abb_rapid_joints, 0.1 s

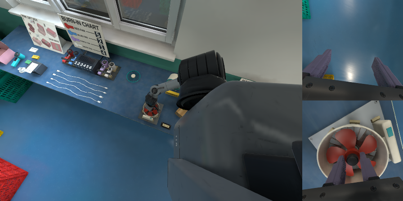R joints -32 34 -7 98 -41 -52 92, 182 -347 76, 0 0 -100, 55 84 0, 34. L joints -6 55 -22 107 -63 -41 -108, 327 359 198, 13 -2 -99, -44 -90 -4, 94. Torso joints 648. Base. Head -86 69. Camera 164 -56 1015, 3 -36 -93, -100 -7 0
T_ROB_R: MoveAbsJ [-31.7,33.5,-6.7,97.9,-40.6,-51.7,91.9], vmax, fine, tool0;
T_ROB_R: g_MoveTo 34.2;
T_ROB_L: MoveAbsJ [-5.9,55.3,-22.0,106.7,-62.9,-41.3,-107.5], vmax, fine, tool0;
T_ROB_L: g_MoveTo 94.0;
Set_torso [648.0];
Set_base [0.0,0.0,0.0];
Set_head [-85.9,68.7];

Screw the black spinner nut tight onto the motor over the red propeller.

T_ROB_R: MoveAbsJ [-28.1,41.8,-16.3,97.7,-39.8,-47.1,75.0], vmax, fine, tool0;
T_ROB_L: MoveAbsJ [-5.9,55.2,-22.1,106.6,-62.8,-41.4,-107.6], vmax, fine, tool0;
